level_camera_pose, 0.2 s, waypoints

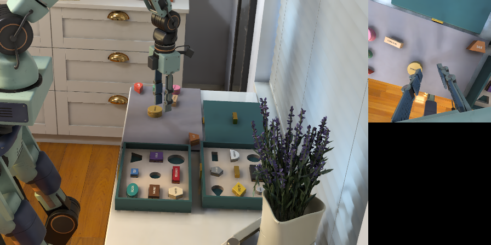R -19 933 1713, 0 100 0, 54 0 -84, 44. Base. Camera 1015, 3 51 86, 100 -5 0
R495733678500600500554500416044 B500500500

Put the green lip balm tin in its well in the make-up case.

R494733691500600501554500416044
